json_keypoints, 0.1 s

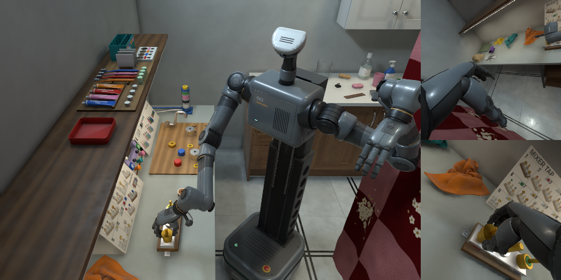R 671 -88 86, 0 0 -100, 69 -72 0, 38, tips 16 20 124, 26 75 124, 6 74 125, -13 42 57. L 266 441 545, 0 0 -100, -100 0 0, 96, tips 17 13 122, 29 -106 123, 6 -107 125, -18 -107 121. Base. Camera 1124 594 1158, -58 -56 -60, -69 72 0
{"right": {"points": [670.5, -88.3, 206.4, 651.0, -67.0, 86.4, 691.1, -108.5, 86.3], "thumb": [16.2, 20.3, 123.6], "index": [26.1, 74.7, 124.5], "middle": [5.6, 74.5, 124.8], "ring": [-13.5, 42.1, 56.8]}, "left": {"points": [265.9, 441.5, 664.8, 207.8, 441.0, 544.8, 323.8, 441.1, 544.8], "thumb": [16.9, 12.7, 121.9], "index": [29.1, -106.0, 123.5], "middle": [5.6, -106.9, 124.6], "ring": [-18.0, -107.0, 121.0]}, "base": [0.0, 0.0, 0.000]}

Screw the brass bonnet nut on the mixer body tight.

{"right": {"points": [670.6, -89.1, 207.2, 656.3, -72.3, 87.3, 685.9, -104.7, 87.2], "thumb": [16.2, 22.3, 123.6], "index": [26.1, 73.7, 124.5], "middle": [5.6, 73.5, 124.8], "ring": [-13.3, 41.3, 57.5]}, "left": {"points": [265.8, 441.5, 664.9, 207.8, 441.1, 544.9, 323.8, 441.1, 544.9]}, "base": [0.0, 0.0, 0.001]}
